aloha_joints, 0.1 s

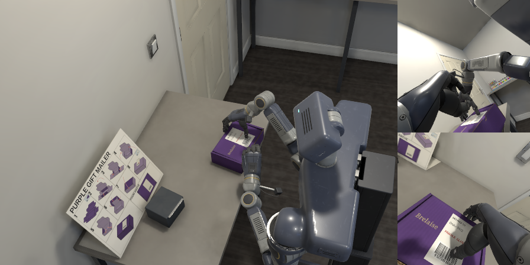R joints 70 24 -32 105 36 -91 -15, 435 -402 956, 3 14 -99, 99 -11 2, 87, tips 15 -5 124, 21 99 125, 4 94 125, -13 98 122, -28 99 105. L joints -44 6 -11 90 114 -22 -109, 304 -270 1025, 22 -89 -39, -9 38 -92, 9, tips 15 -30 124, 15 -64 125, 6 -43 74, -10 -40 66, -22 -39 60. Torso joints 631. Base. Camera 21 813 2377, 30 -61 -74, -93 -34 -9
[-0.771, 0.103, -0.187, 1.575, 1.982, -0.387, -1.900, 0.09, 0.015, -0.030, 0.124, 0.015, -0.064, 0.125, 0.006, -0.043, 0.074, -0.010, -0.040, 0.066, -0.022, -0.039, 0.060, 1.214, 0.424, -0.560, 1.829, 0.632, -1.591, -0.265, 0.90, 0.015, -0.005, 0.124, 0.021, 0.099, 0.125, 0.004, 0.094, 0.125, -0.013, 0.098, 0.122, -0.028, 0.099, 0.105, 0.631, 0.000, 0.000, 0.000]

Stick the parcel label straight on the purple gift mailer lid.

[-0.770, 0.105, -0.187, 1.573, 1.981, -0.388, -1.897, 0.09, 0.015, -0.029, 0.124, 0.015, -0.063, 0.125, 0.006, -0.044, 0.074, -0.010, -0.040, 0.066, -0.021, -0.039, 0.060, 1.209, 0.431, -0.561, 1.817, 0.632, -1.602, -0.257, 0.92, 0.015, -0.005, 0.124, 0.021, 0.099, 0.125, 0.004, 0.098, 0.126, -0.013, 0.098, 0.122, -0.028, 0.098, 0.105, 0.630, 0.000, 0.000, 0.000]
